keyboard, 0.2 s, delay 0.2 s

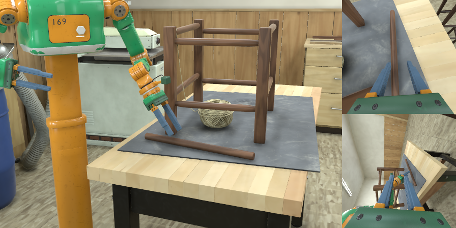R -367 238 1152, 97 23 -3, -23 97 0, 28. L 5 431 1272, 51 82 -26, -49 3 -87, 46. Camera 499, 0 28 96, 100 1 0

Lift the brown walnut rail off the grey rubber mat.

-
